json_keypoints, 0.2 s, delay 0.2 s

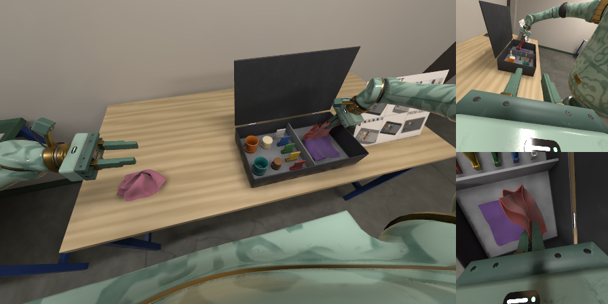R 486 -565 115, 25 16 -96, 97 -2 25, 3. L 397 171 282, -2 -98 -18, -100 2 0, 40. Base. Head -14 55. Camera 122 -17 604, 56 -14 -82, -24 -97 0
{"right": {"points": [456.3, -583.7, 230.1, 475.1, -564.4, 112.6, 497.4, -565.0, 118.3]}, "left": {"points": [400.1, 289.3, 303.9, 367.5, 171.9, 282.5, 427.4, 170.6, 282.4]}, "base": [0.0, 0.0, 0.000], "head": [-0.242, 0.961]}

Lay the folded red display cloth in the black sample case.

{"right": {"points": [432.9, -583.1, 214.9, 453.4, -563.6, 97.8, 472.7, -564.1, 102.8]}, "left": {"points": [400.0, 289.3, 303.8, 367.5, 171.9, 282.4, 427.5, 170.6, 282.3]}, "base": [0.2, 0.0, 0.000]}
